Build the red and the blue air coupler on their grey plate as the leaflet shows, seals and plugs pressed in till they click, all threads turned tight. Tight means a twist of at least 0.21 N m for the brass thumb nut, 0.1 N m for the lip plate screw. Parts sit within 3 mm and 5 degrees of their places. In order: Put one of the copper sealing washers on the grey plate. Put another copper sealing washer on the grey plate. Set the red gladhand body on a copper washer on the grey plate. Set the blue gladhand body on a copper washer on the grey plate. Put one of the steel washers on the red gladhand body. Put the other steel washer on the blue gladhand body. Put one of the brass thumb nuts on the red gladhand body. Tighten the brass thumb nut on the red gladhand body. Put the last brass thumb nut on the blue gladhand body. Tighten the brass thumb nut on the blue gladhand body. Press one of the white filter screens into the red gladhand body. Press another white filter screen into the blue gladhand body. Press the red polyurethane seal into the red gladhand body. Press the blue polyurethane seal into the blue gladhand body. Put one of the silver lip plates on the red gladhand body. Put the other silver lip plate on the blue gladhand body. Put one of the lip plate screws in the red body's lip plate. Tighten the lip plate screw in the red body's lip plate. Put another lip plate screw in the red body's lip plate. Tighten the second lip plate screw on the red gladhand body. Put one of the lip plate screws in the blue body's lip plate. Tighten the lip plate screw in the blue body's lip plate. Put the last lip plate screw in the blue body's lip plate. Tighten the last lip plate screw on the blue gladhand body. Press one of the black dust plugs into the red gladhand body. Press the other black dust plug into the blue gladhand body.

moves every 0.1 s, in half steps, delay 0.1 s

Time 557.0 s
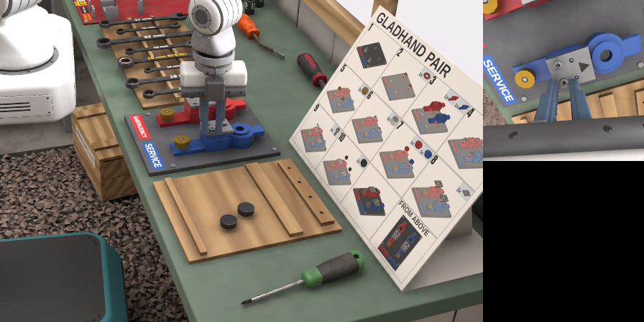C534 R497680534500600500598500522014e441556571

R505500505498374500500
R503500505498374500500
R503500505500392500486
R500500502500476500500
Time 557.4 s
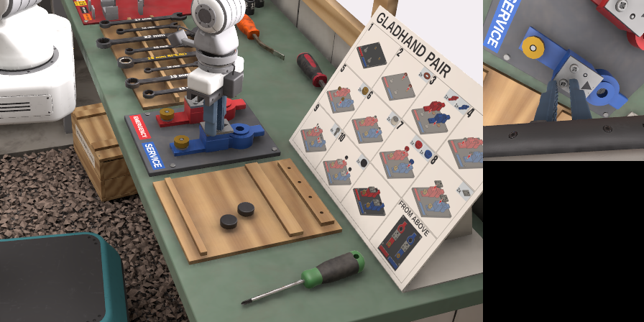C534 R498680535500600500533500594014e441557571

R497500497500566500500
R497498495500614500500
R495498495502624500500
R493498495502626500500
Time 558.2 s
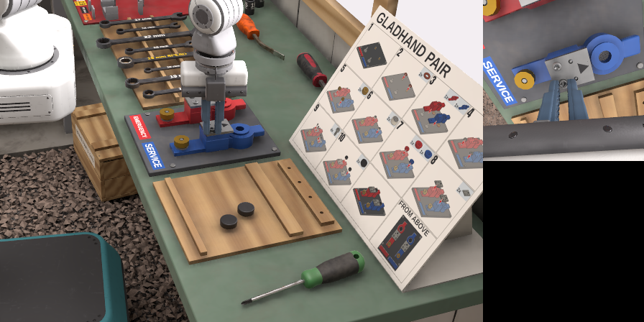C534 R496680534500600500599500488009e440556571

R492498502500608500510
R496498499500526500504
R502498498500434500500
R505500497500386500500
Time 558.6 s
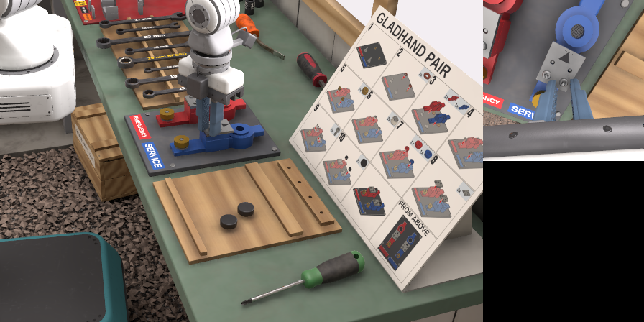C534 R495680534500600500585500447013e440556571

R508500498498376500500
R506500501498374500500
R507500503498374500500
R505500503500376500500
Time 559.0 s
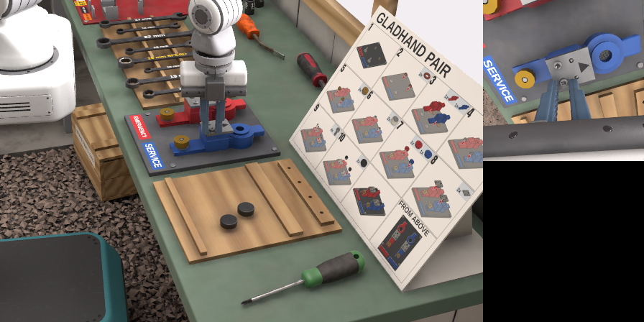C534 R497680534500600500594500533013e441557571

R505500503500376500500
R503500505500376500500
R503500505498392500486
R500500502498476500500
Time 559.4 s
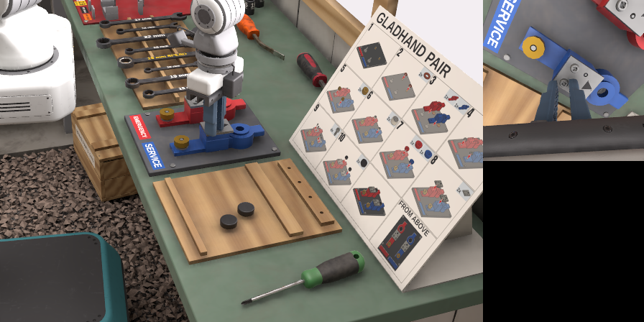C534 R498680535501600501543499590013e441557571

R497500497500566500500
R497500495502614500500
R495500495502624500500
R493500495500626500500
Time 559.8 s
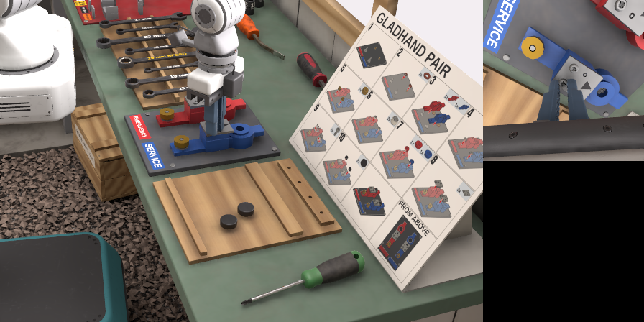C534 R497680535500600500571499570009e441557571

R493500495500626500500
R491500498502624500500
R492500500502624500500
R492500500500624500500
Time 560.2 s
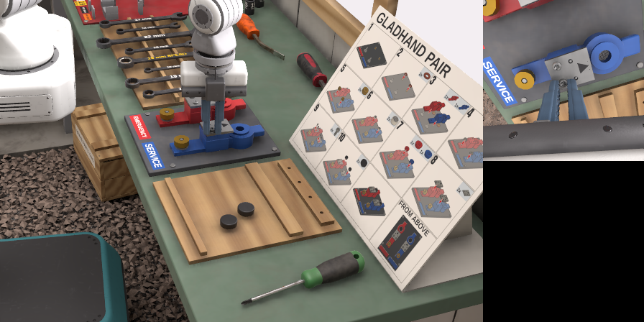C534 R496680534500600500600500499009e441556571

R492500502500616500500
R494500501500574500500
R496500499500530500500
hold
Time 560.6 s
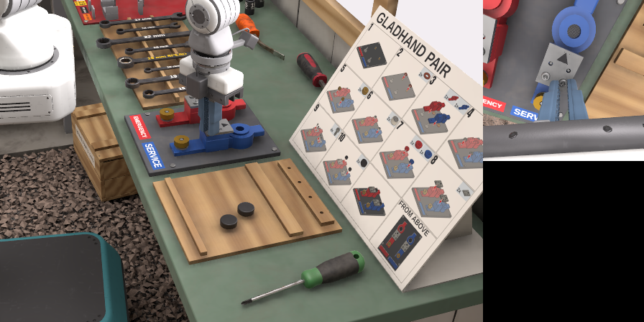C534 R495680535501600500571500429009e440556571

hold
R500500498500448502510
R501500496500398502505
R503500497498376500500
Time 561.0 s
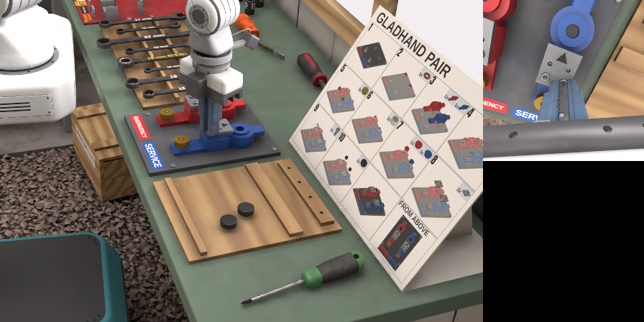C534 R496680535500600501584500446009e440556571

R505500497498374498500
R506500501500374500500
R506500501500376502500
R507500503498376500500
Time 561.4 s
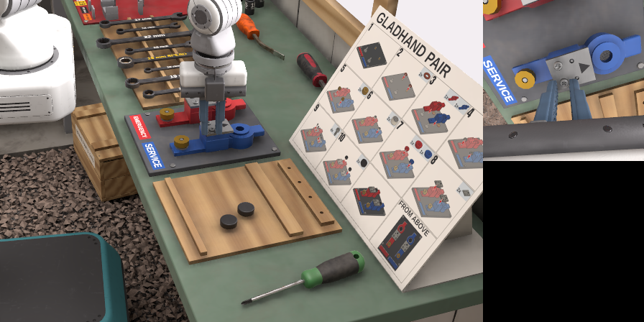C534 R497680534500600501594500533014e441557571

R505500505498376500500
R503500505500376500500
R503500505500392500486
R500500502500474500500
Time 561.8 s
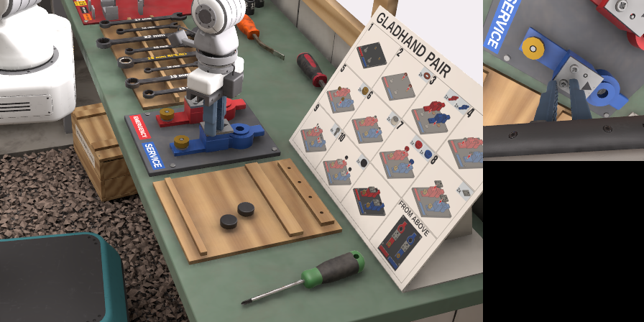C534 R498680535500600500534500594014e441557571

R499500496500566500500
R497500495500614500500
R495500495500624500500
R495500495502626500500
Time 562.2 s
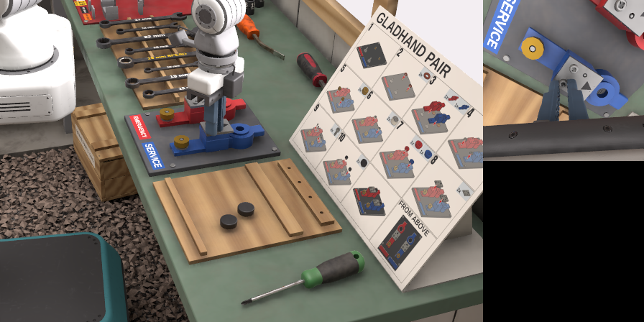C534 R497680535500600500571500571009e441557571

R493500495502620500500
R493500497500592498500
R500500500500500500500
hold
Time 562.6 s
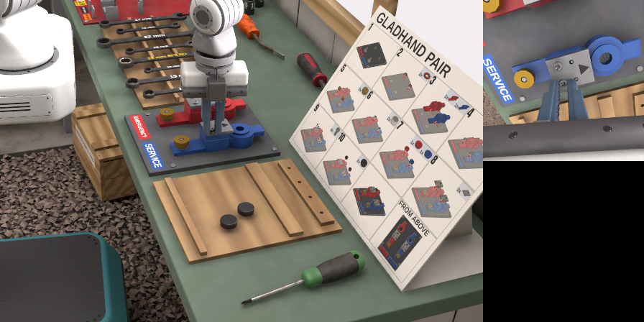C534 R496680534500600500600500507009e441557571

hold
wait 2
R500500500500500500510
R500500500500500500504
hold
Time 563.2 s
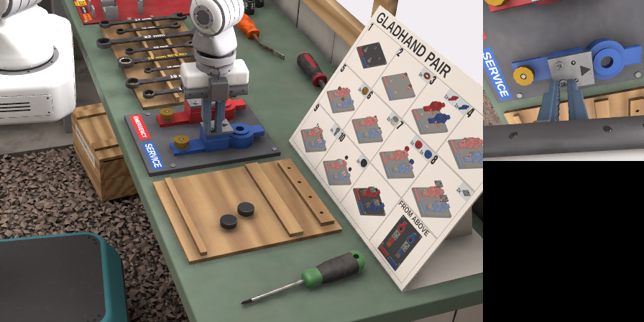C534 R497680534500600500597500523009e441557571

hold
hold
R500500498500492500500
R500500498500478500500
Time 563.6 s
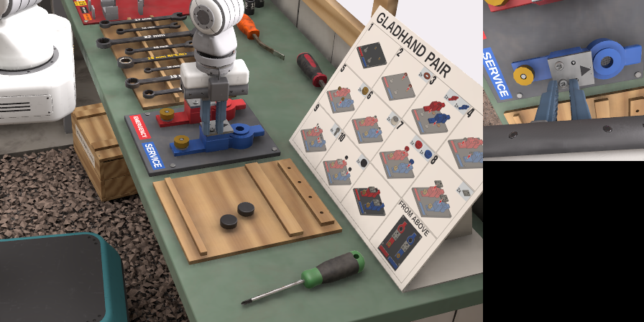C534 R497680534500600500597500523013e441557571

R500500498500470500500
R500500500500468500486
R502500500500478500500
R500500500500490500500
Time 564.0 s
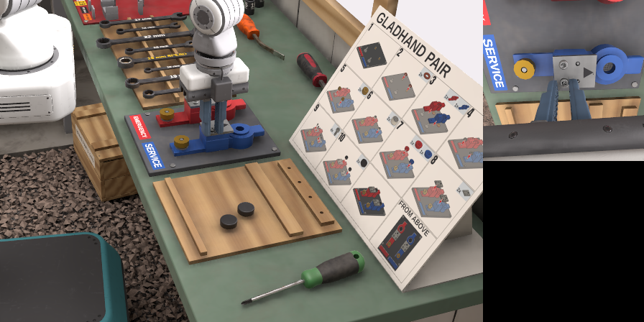C534 R497680534500600500591500541014e441557571

R500500500
hold
R496500499500522500500
R496500499500556500500
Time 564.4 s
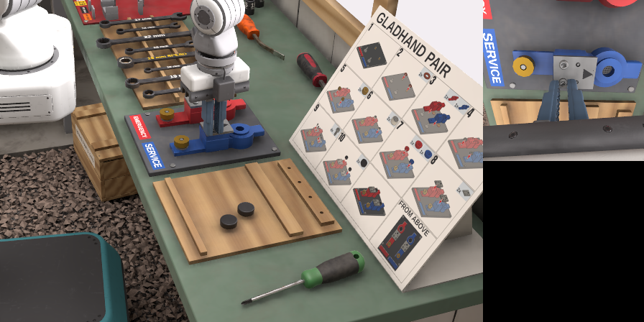C534 R497680534500600501590500543009e441557571

R494500499500580500500
R494500499500586500500
R492500500500588500500
R492500502500588500500
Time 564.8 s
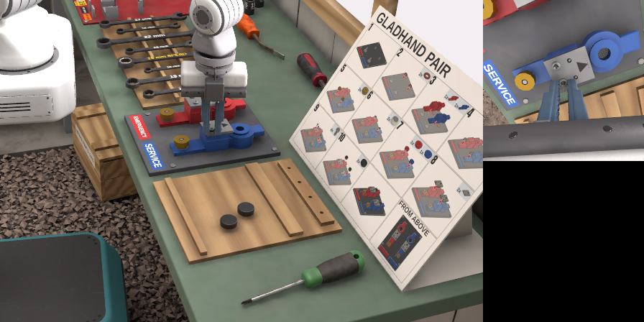C534 R496680534500600500600500490009e441557571

R492500502500588500500
R494500501500588500500
R494500501500566500500
R496500501500532500500
